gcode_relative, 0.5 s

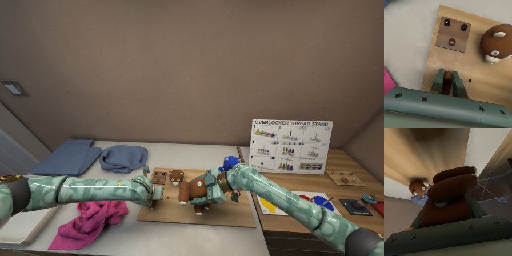R 390 7 141, 0 82 -58, -100 0 0, 74. L 416 192 34, 34 0 -94, 0 -100 0, 20. Base. Camera 142 4 657, 79 4 -62, 5 -100 0

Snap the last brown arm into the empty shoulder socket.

T1 G91 G1 X0.0 Y0.0 Z0.0 A0.0 B0.0 C0.0 S64.6
T2 G91 G1 X-3.3 Y-11.4 Z47.3 A-2.8 B-0.7 C-1.8 S0.8
